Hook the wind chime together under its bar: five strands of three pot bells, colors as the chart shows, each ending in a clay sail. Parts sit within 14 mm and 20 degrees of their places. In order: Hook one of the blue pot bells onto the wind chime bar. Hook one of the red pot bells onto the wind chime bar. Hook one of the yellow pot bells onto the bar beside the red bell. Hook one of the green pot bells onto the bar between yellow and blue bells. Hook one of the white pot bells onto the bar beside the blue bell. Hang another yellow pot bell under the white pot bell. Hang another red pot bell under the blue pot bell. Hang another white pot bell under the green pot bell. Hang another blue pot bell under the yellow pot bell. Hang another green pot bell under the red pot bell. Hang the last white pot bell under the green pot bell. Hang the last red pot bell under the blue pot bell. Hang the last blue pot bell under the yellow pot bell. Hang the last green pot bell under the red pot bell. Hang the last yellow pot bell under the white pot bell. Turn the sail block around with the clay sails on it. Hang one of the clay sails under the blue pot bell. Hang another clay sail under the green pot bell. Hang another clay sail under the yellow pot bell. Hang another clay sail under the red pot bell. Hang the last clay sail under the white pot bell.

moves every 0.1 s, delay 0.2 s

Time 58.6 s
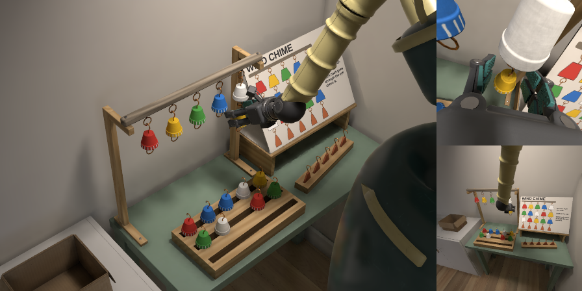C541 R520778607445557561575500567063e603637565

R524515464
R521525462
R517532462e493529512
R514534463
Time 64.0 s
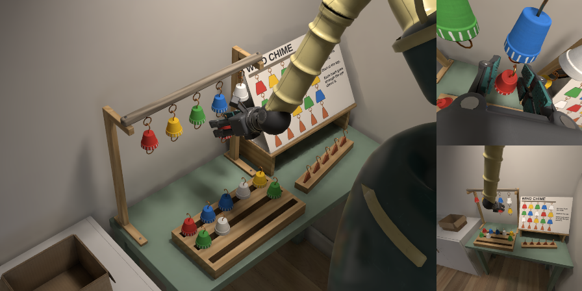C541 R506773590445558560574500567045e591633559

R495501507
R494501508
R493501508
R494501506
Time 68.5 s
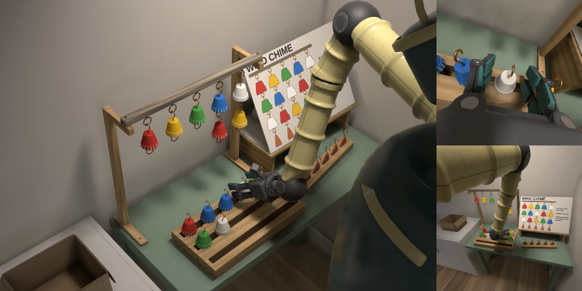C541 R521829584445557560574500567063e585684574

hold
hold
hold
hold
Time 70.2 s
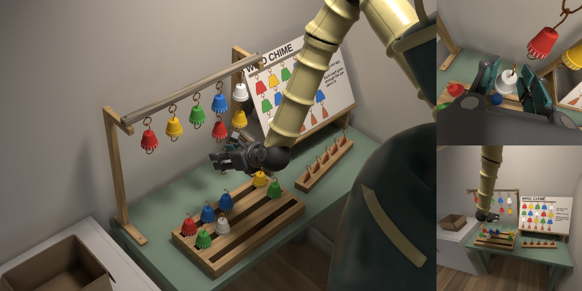C541 R500784573445557560574500567044e579644559

R475474507e495481485
R484483506501500500500e497489491
R493492503
R498497501
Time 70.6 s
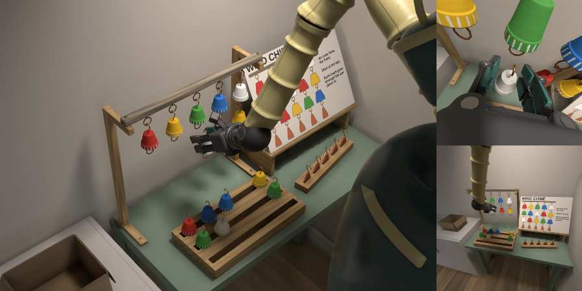C541 R491774576445557561574500567044e577635553

hold
hold
R497501504
R494501508499501500500
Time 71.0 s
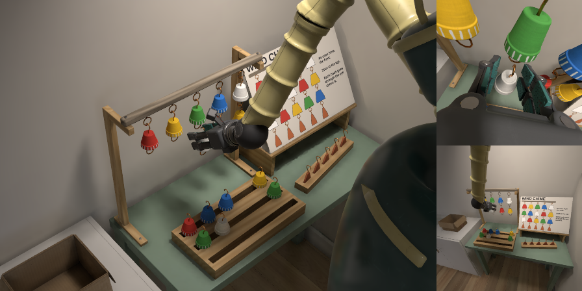C541 R491773576445557561574500567044e577635552

R493501510
R493500508
R494500506
R496502504
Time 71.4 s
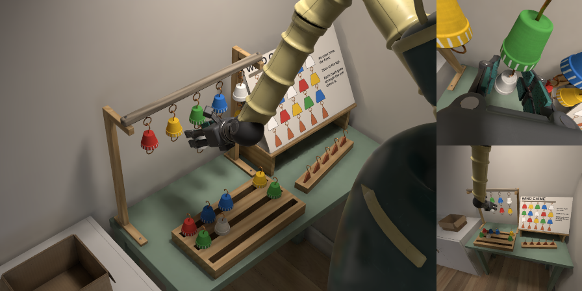C541 R488774580445558561575500567044e576636553

R498505501
R500507500
R500507500
R500505500500500500518
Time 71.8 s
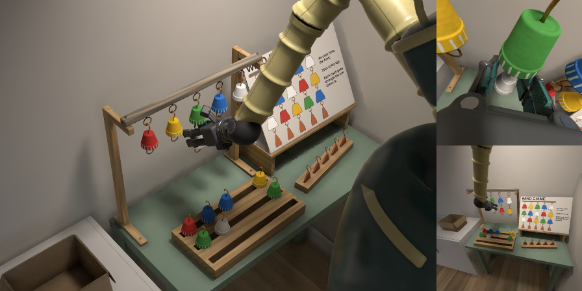C541 R487776581446558561575500567044e575638553

hold
hold
hold
hold
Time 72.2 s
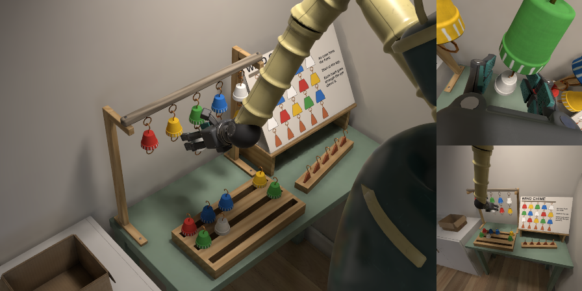C541 R487777581446558561575500567063e574639554

hold
R505500494
R511501487
R521504478
R529509472e506504506
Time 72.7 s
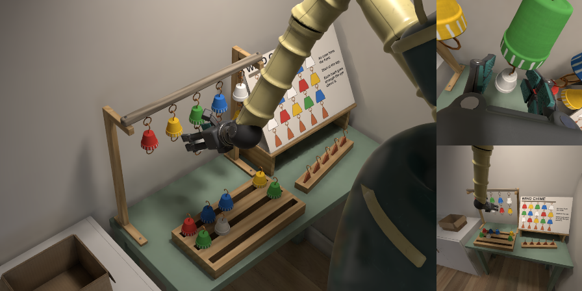C541 R489777579446558561575500567063e575638554

R532519473e505514511
R532530478e501525514
R530539484e498534516
R528543487e496540516
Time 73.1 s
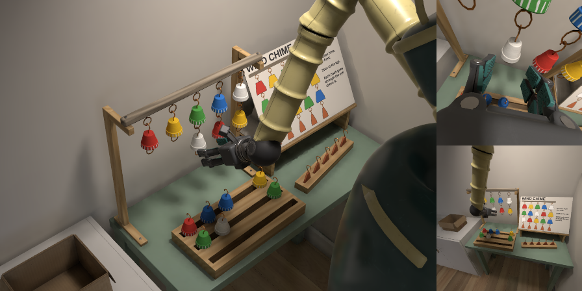C541 R503785567446558561575500567063e577644558

R525544489e495542515
R522541492500499500500e497540513
R516531496e500531510
R509519498e499519505
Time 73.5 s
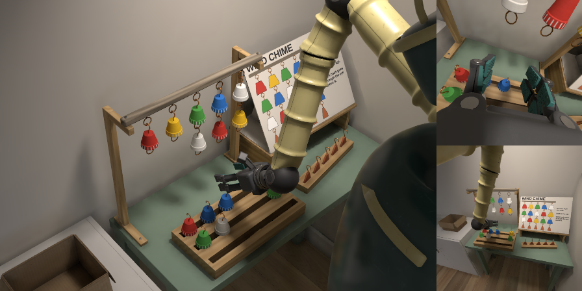C541 R514804563445558561574500567063e575661564

R505508499e498509501
Re500503500
R500500499
hold
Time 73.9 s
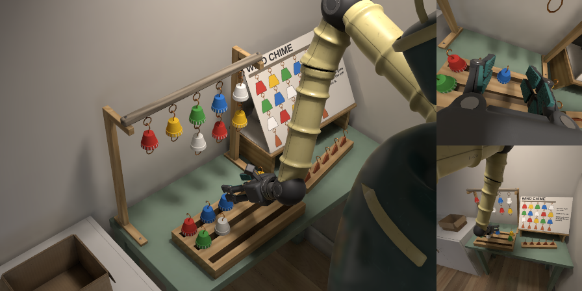C541 R516810562445558561574500567063e575667566

R499500500
R497505502
R495512506
R490523511
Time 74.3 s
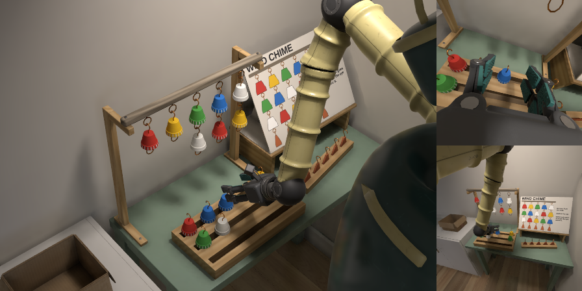C541 R515811563445558560574500567063e575667566

R486531515
R486532515
R488527512
R492519507
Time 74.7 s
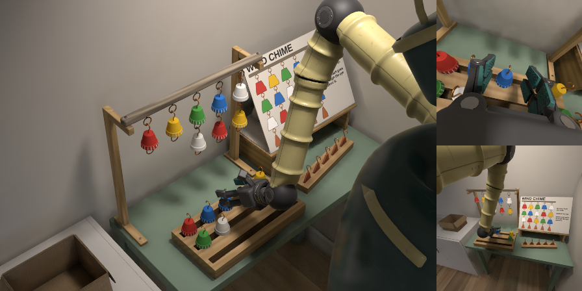C541 R511823569445558561574500567063e571678566

R495512505
R497506503
R498504502
hold
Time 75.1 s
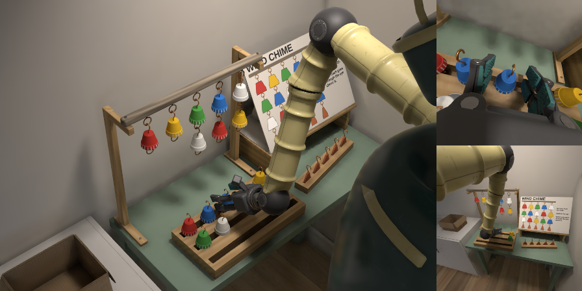C541 R508829571445558561574500567063e570684566

hold
R500499499500500500473
hold
R499500500
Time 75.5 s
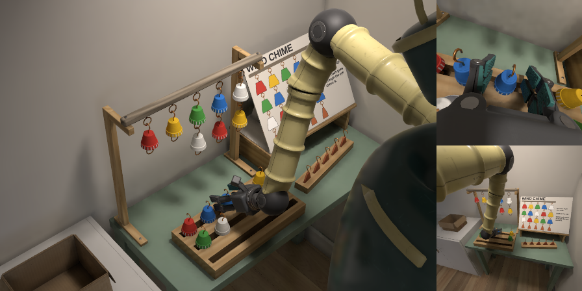C541 R508829572445558560574500567058e570684566

hold
hold
hold
R500494500
R500486499e504488501
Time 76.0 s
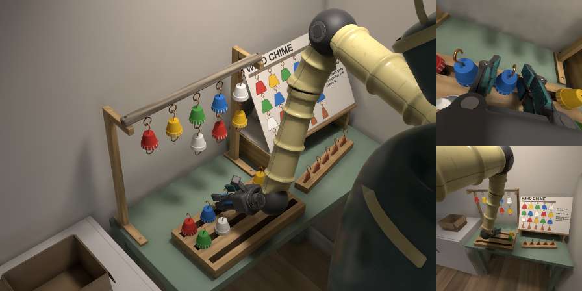C541 R507829572445558561574500567045e570684566

R498473498e504476499
R495462497e502466495
R490457493e501461492
R486456489e499460489
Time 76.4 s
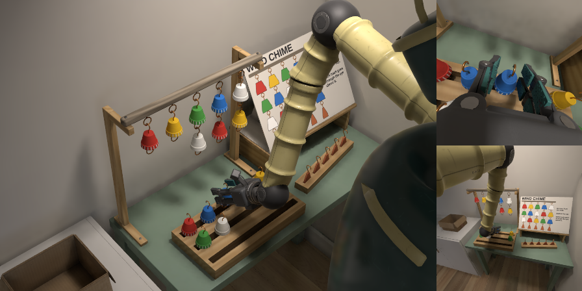C541 R507818571445558560574500567044e571674565

R481457485e494462485
R477459482e490466482
R474462482501501500500e488468480
R471464485
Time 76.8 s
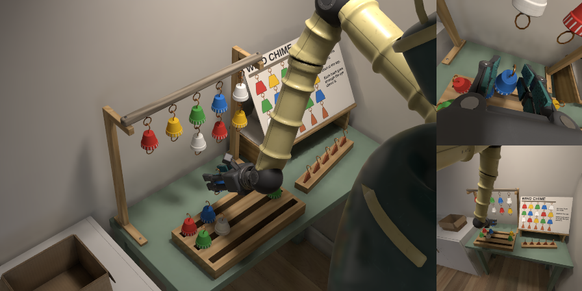C541 R499800564445558560574500567044e569657559

R468465490
R467464497
R468467503
R472471506
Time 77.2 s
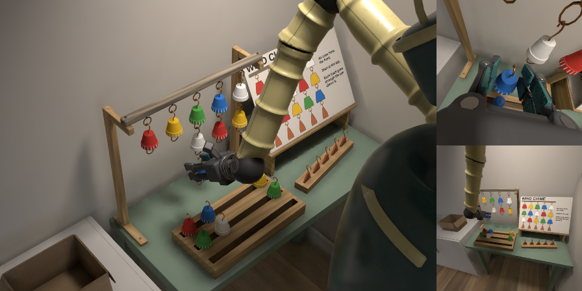C541 R485784560446557561575500566044e564644550

R479478506
R488487505
R495494503
hold
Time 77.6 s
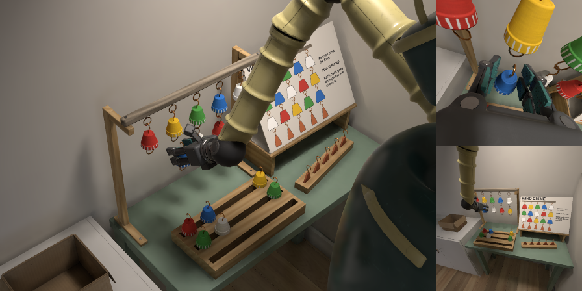C541 R475774563446557561575500567045e563637544

R500500500
hold
hold
R498500503
R495499507
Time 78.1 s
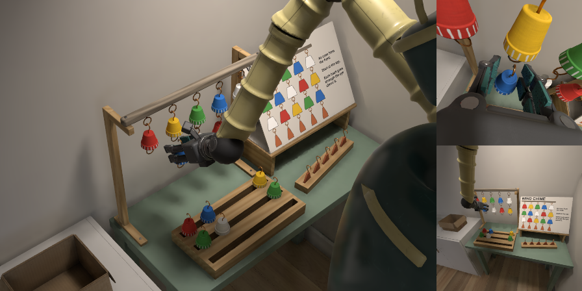C541 R475774563445557561575500567045e563637544

R493499508e502502503
R493500508
R495501506
R496502504
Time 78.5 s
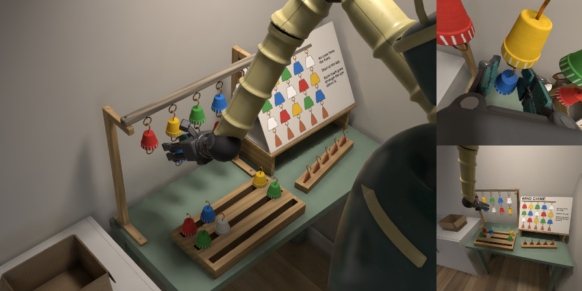C541 R473774566446557561575500566045e563638545

R498504502
R499506500
R500507500
R500505500500500500518
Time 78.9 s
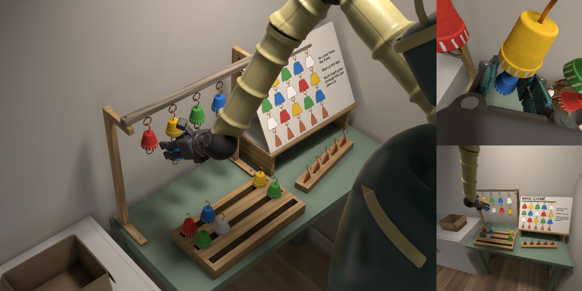C541 R471776568445557561575500567045e562640546

R500503499
hold
hold
hold
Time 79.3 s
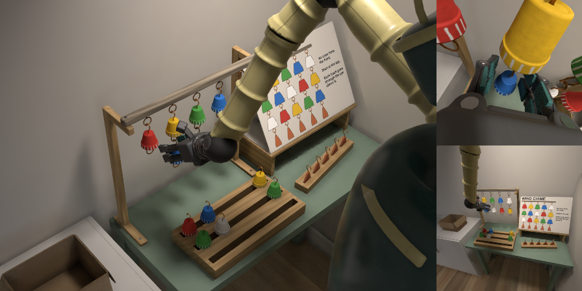C541 R471777568445557561575500567063e562641546

hold
R505499495
R511500488
R519503478
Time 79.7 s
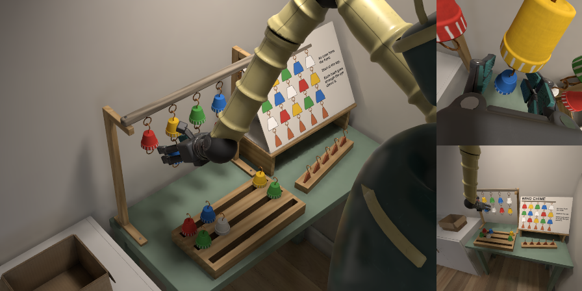C541 R472777567446557561575500567063e562641546

R525507469
R527515465e496508502
R526523464e491518503
R523531464e485526503
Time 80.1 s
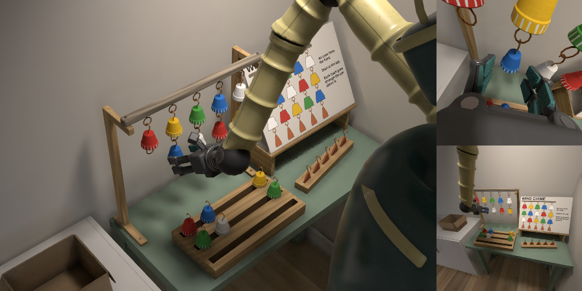C541 R484782552446557561575500567063e562641546

R520534465
R519535465
R519534466500499500500
R519533468
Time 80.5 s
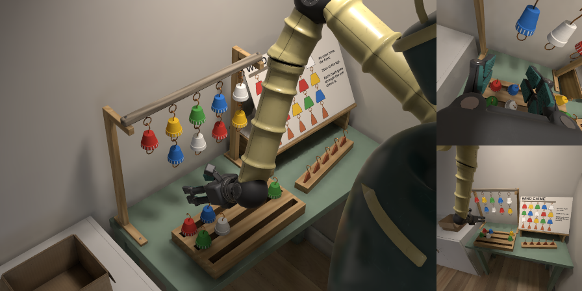C541 R492795539445557561575500567063e554655546

R517530472
R512522479
R508513487
R504506493
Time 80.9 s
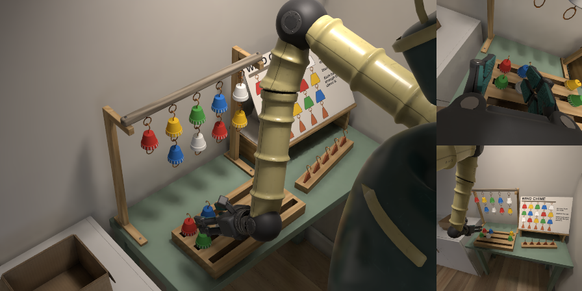C541 R499808527445557561574500567063e546669544

hold
hold
hold
R497505503
R494513506
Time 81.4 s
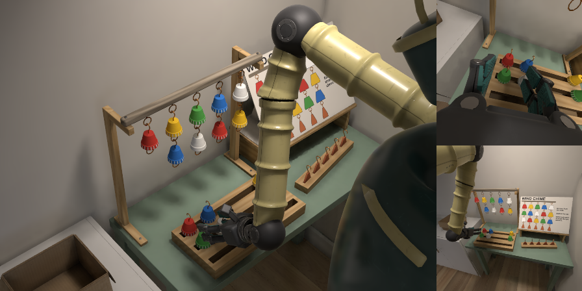C541 R500809525445557561574500567063e545671544

R490524511499500500500
R487532515e499527505
R486531516e499528504
R488527513e499523503
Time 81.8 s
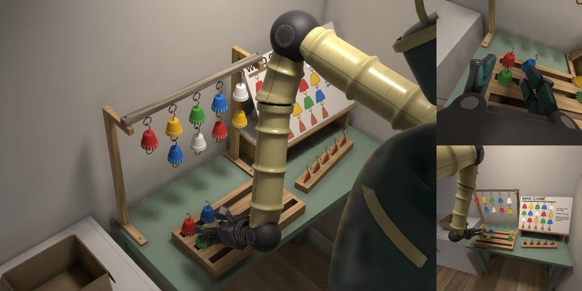C541 R495819530445558560574500567063e544679545

R492519509
R495512505
R497507503
R498504502
